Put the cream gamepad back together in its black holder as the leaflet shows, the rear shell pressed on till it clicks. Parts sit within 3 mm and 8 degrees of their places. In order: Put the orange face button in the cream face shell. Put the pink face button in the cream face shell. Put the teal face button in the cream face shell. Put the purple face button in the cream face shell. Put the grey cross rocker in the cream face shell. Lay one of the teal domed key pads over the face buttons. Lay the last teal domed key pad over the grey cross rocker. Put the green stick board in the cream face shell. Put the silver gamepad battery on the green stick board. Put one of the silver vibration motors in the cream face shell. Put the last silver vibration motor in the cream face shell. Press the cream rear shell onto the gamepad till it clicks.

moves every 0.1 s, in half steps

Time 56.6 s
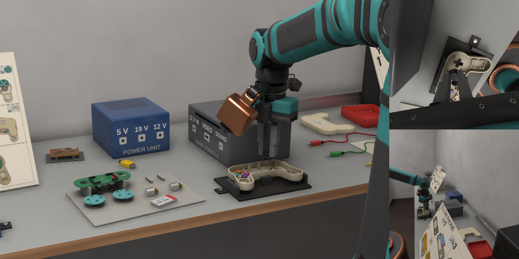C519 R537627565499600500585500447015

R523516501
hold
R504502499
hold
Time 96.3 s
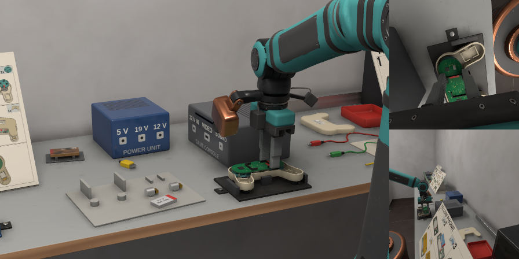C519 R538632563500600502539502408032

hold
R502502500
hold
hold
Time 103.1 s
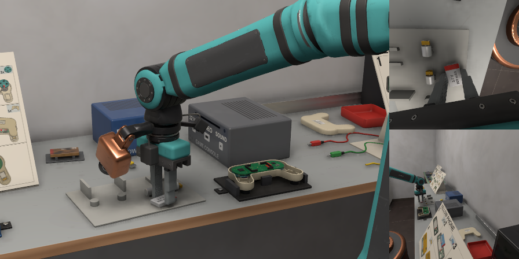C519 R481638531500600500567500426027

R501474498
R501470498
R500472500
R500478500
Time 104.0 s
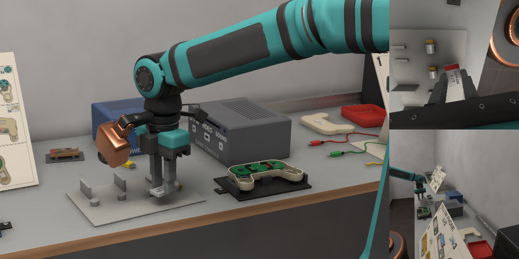C519 R481633531500600500567500426027

R526476512500506500500
R545458524500510500500
R562446534500512500500
R579440544502514500500
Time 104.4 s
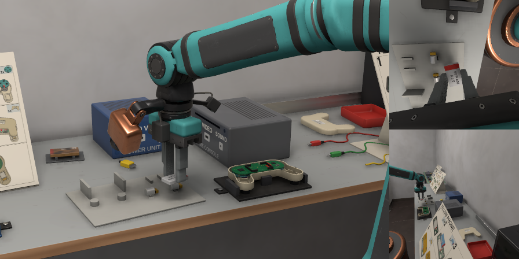C519 R488627535500600499563500422027

R591440552502518500500
R602452555502518500500
R611464559502520500500
R616484560501520498500
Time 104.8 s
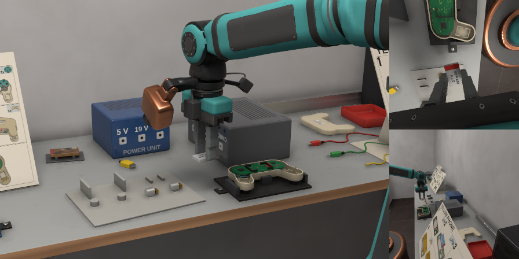C519 R505619544499600500555500416027

R616498562501520498500
R612518563501520498500
R606532562501518498500
R592542554501516498500
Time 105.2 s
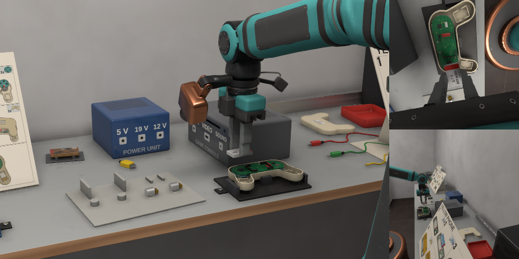C519 R522622555499600500545500411027

R574544541501514498500
R552536528501510498500
R535526516
R518514508500504500500
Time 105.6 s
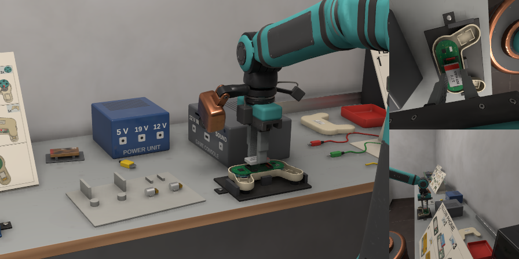C519 R531628559500600500540500408027

R509506504500502500500
hold
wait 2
R501500498
R501502498
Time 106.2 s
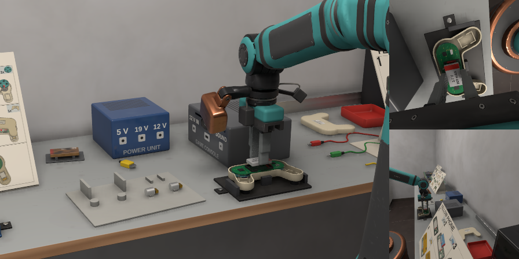C519 R532629560500600500539500408027

R501504498500502500500
R500508498
R500508498
R500510498
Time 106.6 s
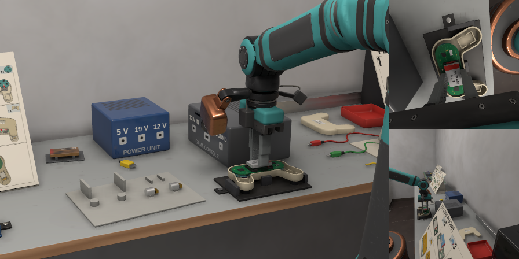C519 R532630560500600500539500408027

R500508498
hold
R500502500
R502500500
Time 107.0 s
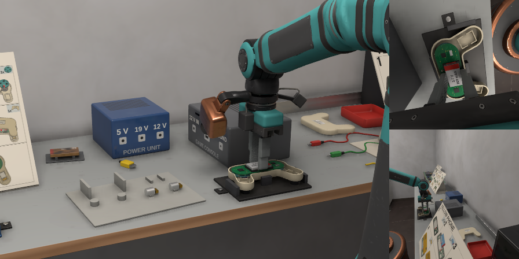C519 R532632560500600500539500408027

hold
R501500498
hold
hold
R500498498500500500510
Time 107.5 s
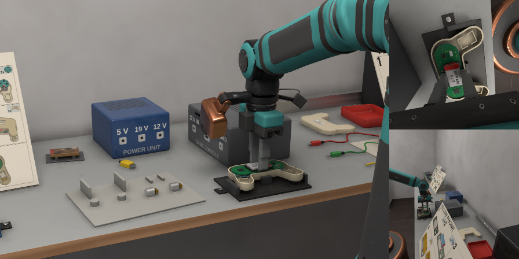C519 R532632560500600500539500408027

R500498498500500500506
hold
hold
R501496498
R501492498
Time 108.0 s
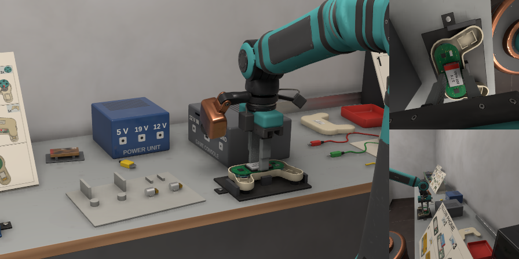C519 R532632560500600500539500408033

R501484498
R500474500
R500472500
R500474500
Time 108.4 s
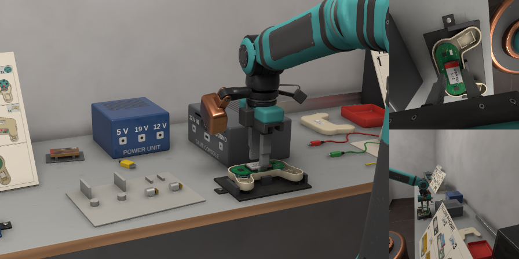C519 R532629560500600500539500408033

R500480498
R500486498
hold
hold
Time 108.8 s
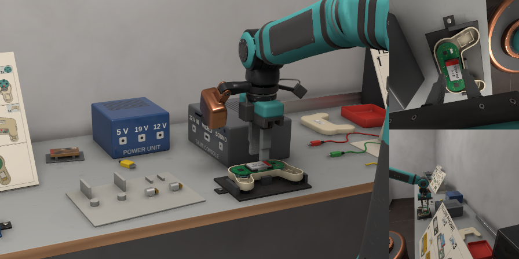C519 R532627560500600500539500408033

hold
hold
R495492495500506500491
R485486491500512500500
R472478486500522500500
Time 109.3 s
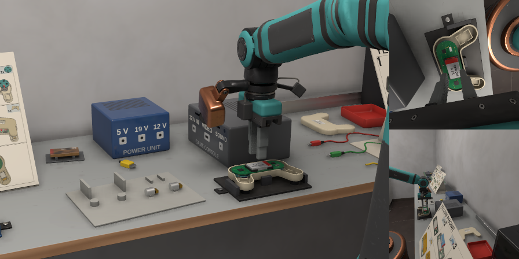C519 R530625559500600500535500406024

R462474481500530500500
R451470477500538500500
R444470475500544500500
R440470474500546502500
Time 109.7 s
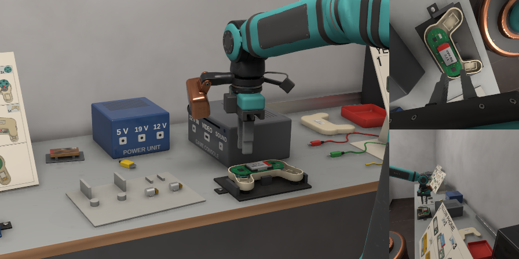C519 R522621556501600500514500401024

R438474474500546502500
R436478475500546502500
R434484475500546500500
R432488476500546500500
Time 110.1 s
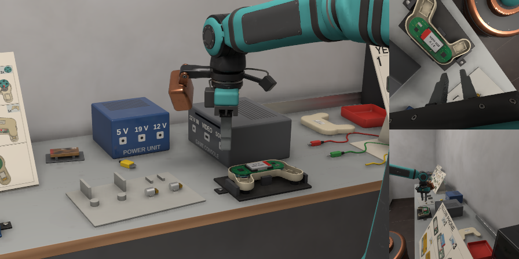C519 R512618552500600500488500401024

R432492476500546500500
R432494476500546502500
R432500476500546502500
R432504476500546502500
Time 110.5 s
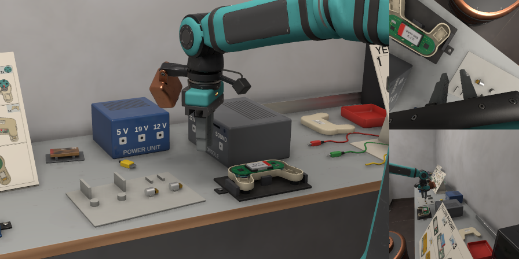C519 R501617548500600500462500407024

R432508476500548502500
R433512478500548500500
R433516479500548500500
R435520479500546500500
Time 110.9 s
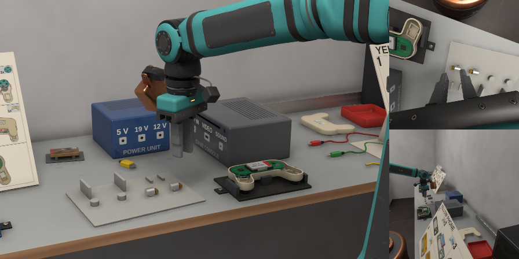C519 R491619545501600500441501419024

R437524480500546502500
R439530480500546502500
R442534483500546502500
R449532484500540502500
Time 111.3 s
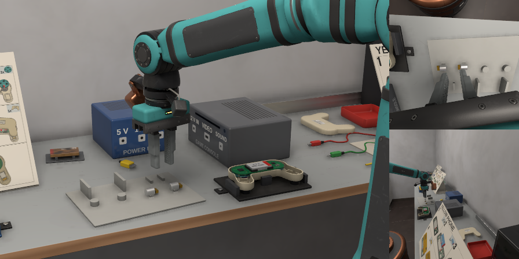C519 R479625542500600501420501440024

R458526488500534502500
R471518491500524500500
R482512494500516500500
R491506496
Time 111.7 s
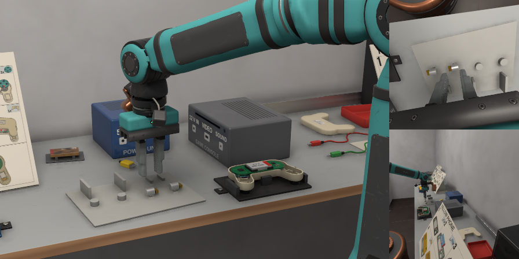C519 R474628541501600501412501452024

R495502497
hold
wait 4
R504498499
hold
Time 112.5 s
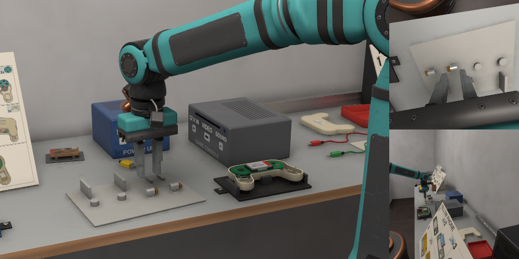C519 R474629541500600501412501452024

hold
hold
hold
R502506500502502501500
R504514499505502503500
